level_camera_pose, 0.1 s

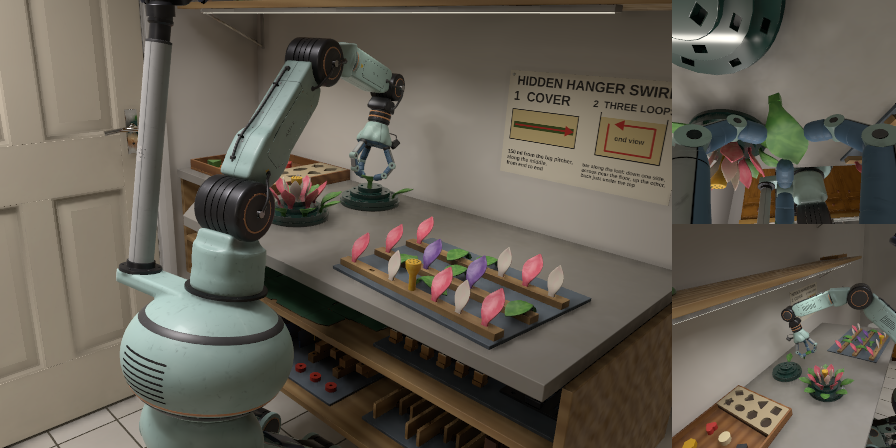R 85 388 1553, -22 93 -29, 27 -23 -94, 40, tips 0 -27 133, 26 15 133, -23 15 132. Base. Camera 499, 1 32 95, 100 -2 0
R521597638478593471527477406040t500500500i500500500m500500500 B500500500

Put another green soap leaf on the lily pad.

R518600647476592470528477407025t500505498i494496497m505498497
